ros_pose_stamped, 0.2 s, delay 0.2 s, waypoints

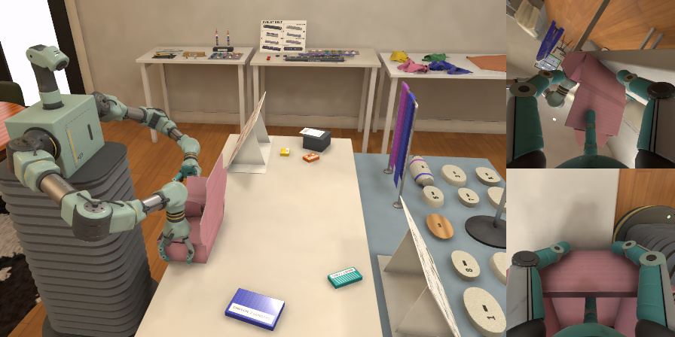R 480 -189 20, 0 -6 -100, -86 52 -3, 69, tips 0 -43 146, 37 22 146, -36 21 146. L 422 151 67, 20 -91 -36, 33 41 -85, 88, tips 0 52 146, 45 -26 146, -45 -26 147. Base. Camera 896 -1203 942, -13 86 -48, 99 14 -2
right_pose: {position: {x: 0.4795, y: -0.1890, z: 0.0199}, orientation: {x: 0.490, y: -0.871, z: 0.027, w: 0.017}}
right_gripper: {position: 0.0692}
right_thumb: {thumb_x: 0.0000, thumb_y: -0.0430, thumb_z: 0.1464}
right_index: {index_x: 0.0369, index_y: 0.0216, index_z: 0.1464}
right_middle: {middle_x: -0.0363, middle_y: 0.0211, middle_z: 0.1463}
left_pose: {position: {x: 0.4221, y: 0.1513, z: 0.0672}, orientation: {x: 0.086, y: 0.821, z: -0.535, w: 0.179}}
left_gripper: {position: 0.0878}
left_thumb: {thumb_x: 0.0000, thumb_y: 0.0518, thumb_z: 0.1465}
left_index: {index_x: 0.0447, index_y: -0.0259, index_z: 0.1464}
left_middle: {middle_x: -0.0452, middle_y: -0.0261, middle_z: 0.1467}
base: {forward: 0.0000, left: 0.0000, turn_left: 0.000}

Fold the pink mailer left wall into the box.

right_pose: {position: {x: 0.4778, y: -0.1884, z: 0.0092}, orientation: {x: 0.490, y: -0.871, z: 0.037, w: 0.026}}
right_gripper: {position: 0.0878}
right_thumb: {thumb_x: 0.0000, thumb_y: -0.0425, thumb_z: 0.1466}
right_index: {index_x: 0.0368, index_y: 0.0214, index_z: 0.1465}
right_middle: {middle_x: -0.0622, middle_y: 0.0311, middle_z: 0.1473}
left_pose: {position: {x: 0.4373, y: 0.1285, z: 0.0734}, orientation: {x: 0.242, y: 0.779, z: -0.526, w: 0.240}}
left_gripper: {position: 0.0942}
left_thumb: {thumb_x: 0.0000, thumb_y: 0.0525, thumb_z: 0.1465}
left_index: {index_x: 0.0469, index_y: -0.0270, index_z: 0.1464}
left_middle: {middle_x: -0.0494, middle_y: -0.0294, middle_z: 0.1467}
base: {forward: 0.0000, left: -0.0001, turn_left: -0.001}
